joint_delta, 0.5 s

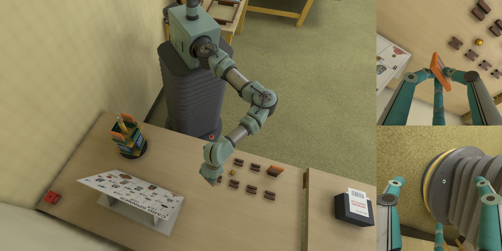R joints -20 36 -55 43 -56 33 36, -79 -313 407, -12 48 -87, 42 82 39, 142, tips 0 -82 147, 71 41 147, -71 41 147. L joints 73 102 -84 91 -116 92 160, 264 676 921, 3 4 -100, -95 -32 -4, 9, tips 0 16 146, 8 -7 144, -9 -7 144. Torso joints 366. Base. Camera 470 894 1820, -22 -48 -85, -90 44 -1

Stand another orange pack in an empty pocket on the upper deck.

R500500500499500500499500m500500500 L511342631569352691470491t500494497i499505498m502503499 B500500500
